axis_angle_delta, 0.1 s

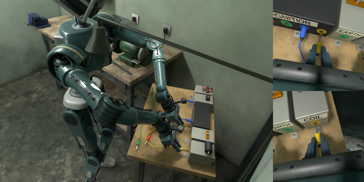R 576 -220 44, 58 -1 -81, -1 -100 0, 13. L 577 -60 45, 59 -1 -81, -2 -100 0, 13. Base. Camera 509 -882 897, -18 76 -62, 97 25 3

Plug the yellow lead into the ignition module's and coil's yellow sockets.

right position: 0.6 0.0 0.1; rotation: 0.61 -0.75 -0.24 0.1; gripper: 0.1
left position: 0.6 0.0 0.0; rotation: -0.69 -0.41 0.60 0.1; gripper: 0.0
base: 0.0 0.0 0.0
